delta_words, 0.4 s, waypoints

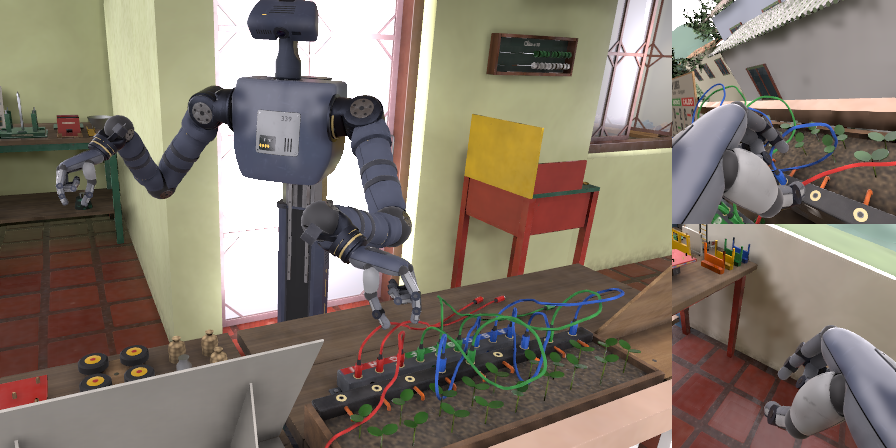R -628 396 1269, 5 92 -39, -84 -17 -52, 15, tips 15 25 124, 15 68 126, 6 43 74, -10 40 66, -21 39 59. L 126 433 799, 27 88 -39, -89 38 26, 22, tips 15 -21 124, 15 -72 125, 6 -44 74, -10 -40 66, -21 -39 59. Base. Camera 611, 1 32 95, 100 -4 0

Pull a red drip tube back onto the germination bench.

R down 1 away 1 tipaway 0 close 1t500500500i500500500m500500500r500500499l500500500 L right 1 down 40 near 2 tipaway 0 open 1t499501500i500500500m500500500r500500500l500499500 B500500500
